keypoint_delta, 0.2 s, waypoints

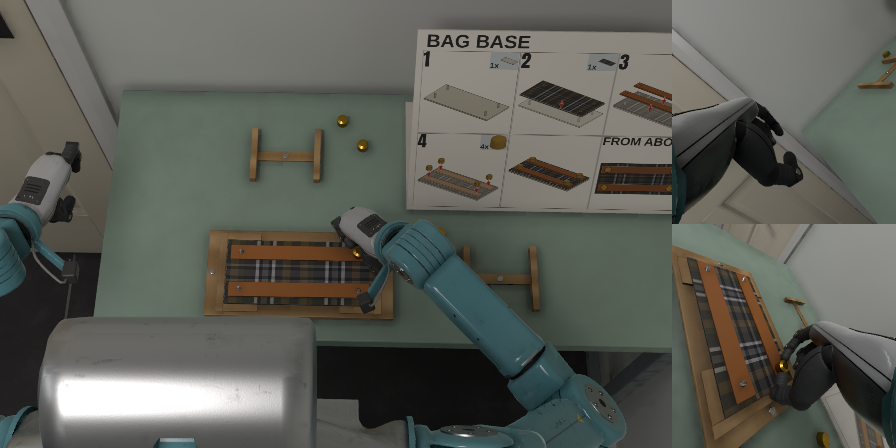R 29 1289 497, 0 100 -1, -56 0 83, 9, tips 15 30 106, 21 64 109, 6 44 70. L -382 1192 567, 8 91 41, -18 42 -89, 19, tips 17 -23 106, 17 -70 108, 6 -43 74. Base. Camera 1310, -1 92 39, 100 1 0

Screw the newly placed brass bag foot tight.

R500500500498500504503500497t491503500i508495499m500500499 L500500500499502496501498504t500500500i500500499m500500500 B500500500
